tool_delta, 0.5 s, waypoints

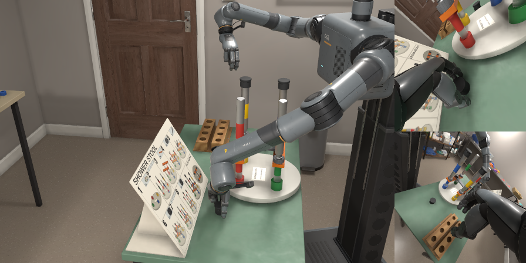R 141 578 1756, -1 100 0, 15 0 -99, 49, tips 16 14 123, 27 79 124, 6 80 125, -13 40 66. L 62 893 1145, 1 100 -1, 16 -1 -99, 58, tips 16 -9 124, 27 -84 125, 6 -84 124, -13 -41 67. Base. Camera 916, -1 46 89, 100 3 0

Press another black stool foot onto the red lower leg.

R500500500t500500500i500501500m500500500r500500500 L500500500500500500467t500482500i498515500m500515500r500500500 B500500500
